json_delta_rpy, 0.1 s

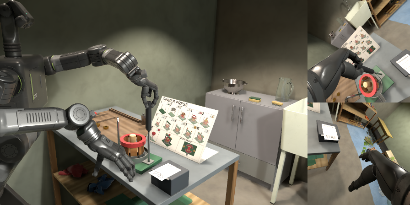R 401 -405 990, 0 0 -100, 99 -17 0, 96, tips 15 -12 123, 21 106 124, 4 106 125, -13 107 122, -28 104 102. L 556 -65 1113, 0 6 -100, -89 -46 -3, 11, tips 15 -34 124, 23 -57 124, 6 -64 125, -10 -43 56, -22 -42 51. Base. Camera 435 -1117 1434, 13 95 -28, 99 -13 1

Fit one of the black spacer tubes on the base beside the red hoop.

{"left": {"position": {"x": 0.2, "y": 0.2, "z": -12.8}, "grip": 0.00, "index": {"index_x": 0.6, "index_y": -1.3, "index_z": 0.8}, "middle": {"middle_x": -0.4, "middle_y": 1.2, "middle_z": -0.3}}}
